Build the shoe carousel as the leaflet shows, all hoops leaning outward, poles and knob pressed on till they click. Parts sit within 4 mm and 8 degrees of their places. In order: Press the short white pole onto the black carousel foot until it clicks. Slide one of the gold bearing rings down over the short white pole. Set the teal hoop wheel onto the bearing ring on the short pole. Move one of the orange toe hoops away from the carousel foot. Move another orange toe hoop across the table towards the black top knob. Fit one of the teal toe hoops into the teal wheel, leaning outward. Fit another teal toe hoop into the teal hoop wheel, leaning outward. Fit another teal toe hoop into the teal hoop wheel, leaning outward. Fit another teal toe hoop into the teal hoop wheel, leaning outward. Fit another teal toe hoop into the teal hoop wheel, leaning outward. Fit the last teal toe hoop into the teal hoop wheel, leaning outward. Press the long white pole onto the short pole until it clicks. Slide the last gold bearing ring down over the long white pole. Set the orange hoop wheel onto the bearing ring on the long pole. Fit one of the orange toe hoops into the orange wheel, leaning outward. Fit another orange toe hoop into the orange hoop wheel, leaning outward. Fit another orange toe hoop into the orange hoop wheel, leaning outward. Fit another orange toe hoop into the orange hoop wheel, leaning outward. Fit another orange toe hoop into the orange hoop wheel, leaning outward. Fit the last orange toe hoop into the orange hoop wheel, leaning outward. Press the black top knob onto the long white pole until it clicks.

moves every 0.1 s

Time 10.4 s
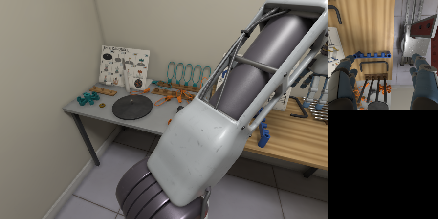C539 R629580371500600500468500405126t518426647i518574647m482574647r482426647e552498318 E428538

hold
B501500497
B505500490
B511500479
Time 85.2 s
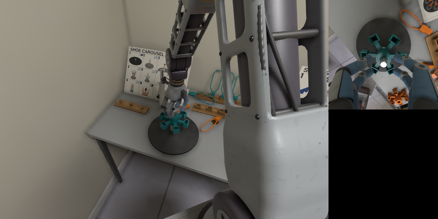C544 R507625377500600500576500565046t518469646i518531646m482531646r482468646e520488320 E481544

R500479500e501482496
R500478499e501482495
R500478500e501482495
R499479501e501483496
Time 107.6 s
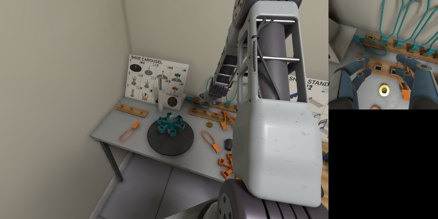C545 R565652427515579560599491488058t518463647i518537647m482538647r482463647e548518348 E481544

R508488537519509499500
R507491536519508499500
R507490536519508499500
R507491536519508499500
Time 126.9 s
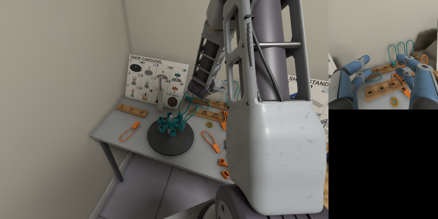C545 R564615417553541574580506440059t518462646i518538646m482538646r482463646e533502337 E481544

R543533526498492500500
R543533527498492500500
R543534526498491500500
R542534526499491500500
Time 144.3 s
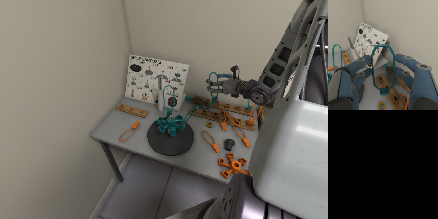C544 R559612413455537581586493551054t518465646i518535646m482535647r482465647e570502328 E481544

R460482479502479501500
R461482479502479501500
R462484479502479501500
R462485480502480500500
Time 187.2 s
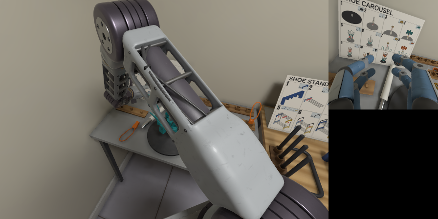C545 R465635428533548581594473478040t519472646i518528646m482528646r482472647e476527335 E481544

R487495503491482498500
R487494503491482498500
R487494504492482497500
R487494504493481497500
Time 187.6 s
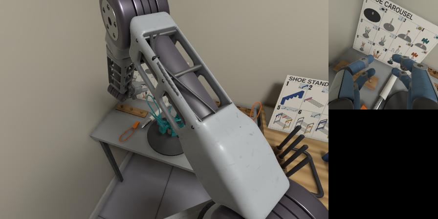C544 R460633429517556581595468502040t519472646i518528646m482528646r482472647e480521334 E481544

R487494505493481497500
R487493504493481496500
R486494505493481496500
R487493505494481496500
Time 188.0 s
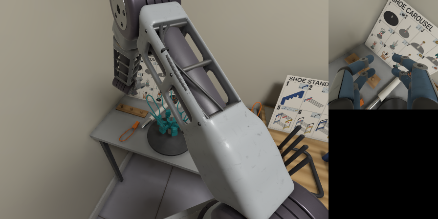C544 R454631431499563578589465530040t519472646i518528646m482528646r482472647e486516334 E481544

R487494504494481495500
R490499502494481494500
R494503500494482494500
R500508498493482494500
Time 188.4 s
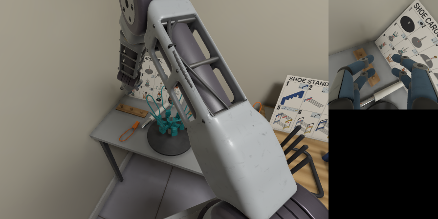C544 R449631432483571569572461558040t519472646i518528646m482528646r482472647e490514335 E481544

R505510496493483493500
R508512495492483492500
R508512494492483492500
R509512495493483493500
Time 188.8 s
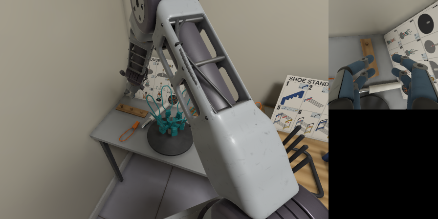C545 R452636429476580555551462577040t519472646i518528646m482528646r482472647e494515338 E481544

R509512495493483492500
R509512495493482492500
R509513495493483491500
R509512495493483491500
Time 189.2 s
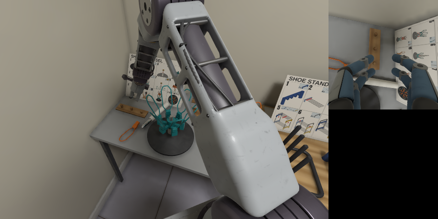C544 R456642426474587541527465590040t519472646i518528646m482528646r482472647e497517341 E481544

R509512495493483492500
R508511495494483492500
R508513495494483492500
R508513495494483491500
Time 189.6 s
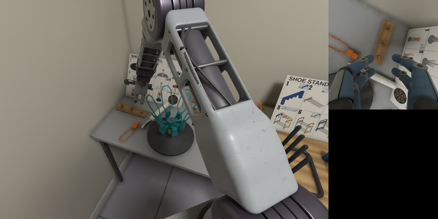C545 R460647424476593527500472596040t519472646i518528646m482528646r482472647e499520344 E481544

R508512496494483491500
R507511495494482491500
R507511495493483491500
R507512495493483491500
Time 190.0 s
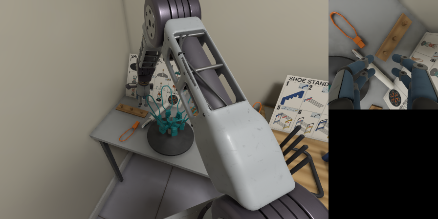C544 R463651421484598514474483595040t519472646i518528646m482528646r482472647e499526347 E481544

R507512495494483491500
R507512495494483490500
R506511496494484490500
R506512496494484490500
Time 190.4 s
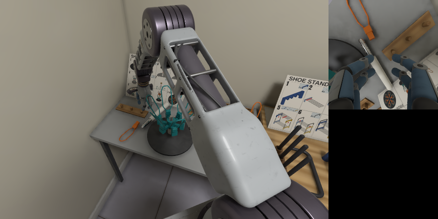C545 R466656419495600502450496587040t519472646i518528646m482528646r482472647e497532349 E481544

R506511496494484490500
R506512495494484489500
R506512496494484489500
R506512496494484488500
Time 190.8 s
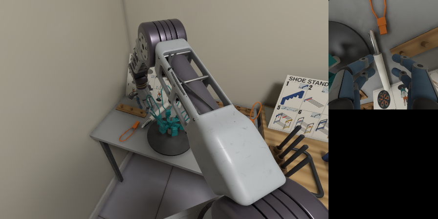C544 R469661417511599494432511573040t519472646i518528646m482528646r482472647e493540351 E481544

R505513496494485488500
R504512496494486489500
R504510497495489491500
R502506498497493494500
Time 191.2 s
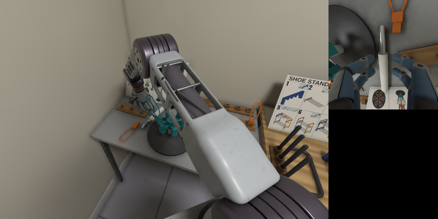C545 R472665416526596490423527558040t519472646i518528646m482528646r482472647e489549352 E481544

hold
hold
hold
hold
R503511499
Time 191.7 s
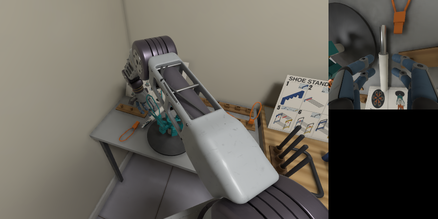C544 R471666416527596490423528557040t519472646i518528646m482528646r482472647e488551352 E481544

R506523497500500501500
R508530496
R507527496
R506522498
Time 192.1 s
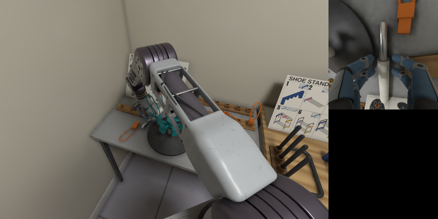C545 R474677414527596490423528557040t519472646i518528646m482528646r482472647e489556353 E481544

R505517498
R503509499
hold
hold
Rt500501500i500500501m500499500r500502500
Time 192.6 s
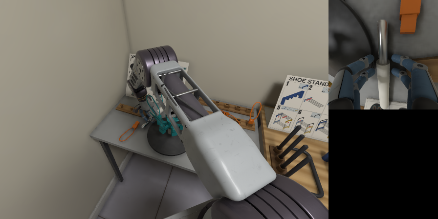C544 R475680414526596490423527557038t519472646i518527646m482528646r482472647e489558354 E481544

Rt500504500i500497501m500495500r500505500
Rr500505500
Rt500504500i500497501m500495500r500505500
Rt500504500i500496500m500495500r500505500
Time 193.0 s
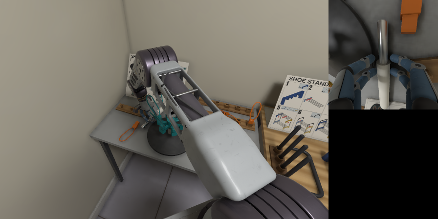C544 R475680414526596490423527557032t519474646i518523646m482523647r482477647e489558354 E481544

Rt500505500i500496500r500505500
Ri500495500m500501500r500500499
Rt500505500m500501500
Rt500506499i500496500r500500499
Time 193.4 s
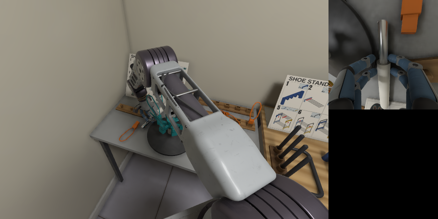C544 R475679414527596489423528557027t519475647i518518646m482524647r482477646e489559354 E481544

Ri500495500
Rt500507499i500495500r500499500
Ri500501500
Ri500501500
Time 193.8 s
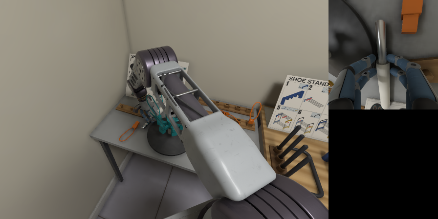C544 R475679414527596489423528557023t519476647i518515647m482524647r482476646e489559354 E481544

hold
Rt500507499
hold
hold
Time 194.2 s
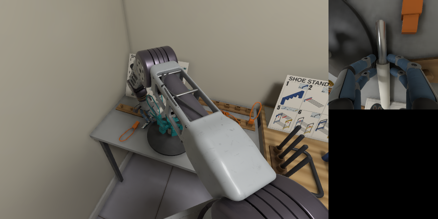C544 R476679414527596489423528557024t519476648i518516647m482524647r482476646e489559354 E481544

Rt500508499
hold
hold
Rt500508499
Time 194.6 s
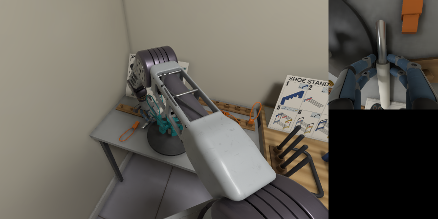C544 R476679414527596489423528557024t519476648i518516647m482524647r482476646e489559354 E481544

Rt500509499
hold
Rt500510498
R499504501501501501500t500511498
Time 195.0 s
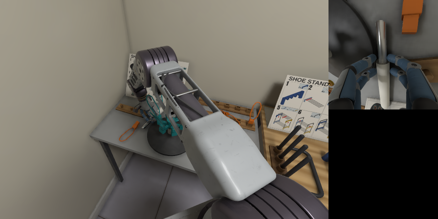C544 R476679414527596489423529557023t519477649i518516647m482524647r482476646e489559354 E481544

hold
hold
Rt500507497i500489496m500489497r500510498
Rt500521489i500468483m500468485r500531487
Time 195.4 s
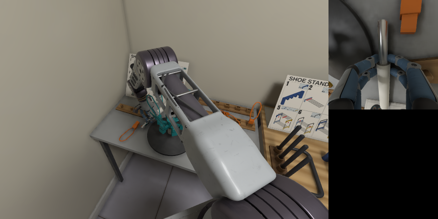C545 R475680414526596489423527557013t519486647i518515646m482522646r482478646e489559354 E481544

Rt500533479i500454467m500453470r500545472
R500500500t500536475i500451461m500450465r500549466
Rt500535476i500452463m500451467r500548467
hold
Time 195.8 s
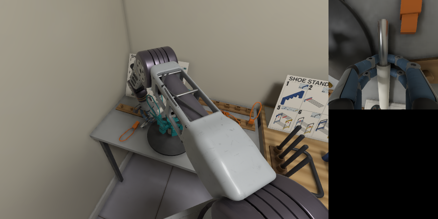C545 R475680414526596489423527558010t519488645i518514645m482521645r482480645e489559354 E481544

Rt500534477
hold
R500498499
R499490497
R498481495
R497475494
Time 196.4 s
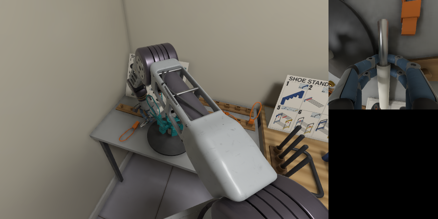C545 R475677413526596490423527558010t519488645i518514645m482521645r482480645e489555353 E481544

R497475493
R497477494
R497481495
R499489497
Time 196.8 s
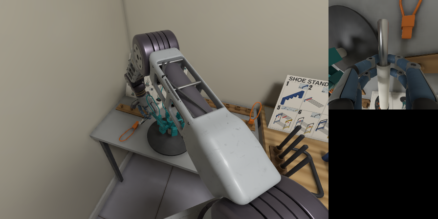C545 R474668410526596490423527558010t519488645i518514645m482521645r482480645e489546351 E481544

hold
hold
hold
hold
R495484503498502503500
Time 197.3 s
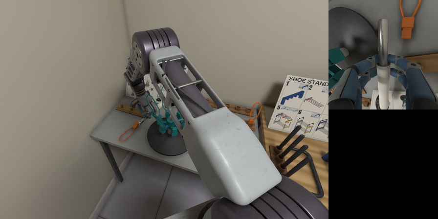C545 R474666410526596489423527558010t519488645i518514645m482521645r482480645e489545351 E481544

R489468506496504508500
R486453508495506513500
R485448508493506515500t499533478r500548467
R485443507493505517500
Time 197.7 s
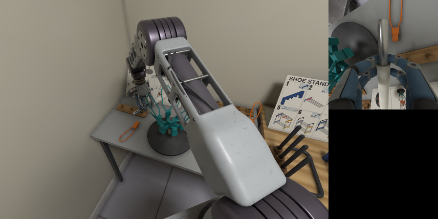C545 R469653412513598483423521561010t519488645i518514645m482521645r482480645e494538350 E481544

R485442505493504518500
R488441501493503518500
R490442499493503518500
R492442496493502518500
